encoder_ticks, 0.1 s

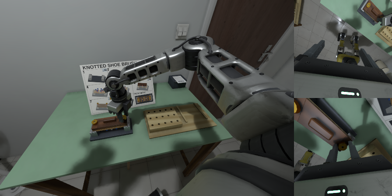R joints 101 29 -113 97 -83 72 29, 451 -111 88, 0 0 -100, 59 -81 0, 34. L joints 153 40 -110 107 -39 100 -117, 304 156 407, 0 0 -100, 0 -100 0, 110. Torso joints 388. Base. Head -31 39. Camera 113 -44 472, 67 -40 -63, -52 -86 0
3195,2378,765,3153,1108,2864,2380,34,3792,2507,796,3271,1603,3182,715,110,388,0,0,2048,1695,2492

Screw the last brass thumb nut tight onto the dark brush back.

3195,2380,767,3154,1108,2865,2044,34,3793,2506,796,3268,1604,3183,715,110,387,0,0,2048,1695,2492
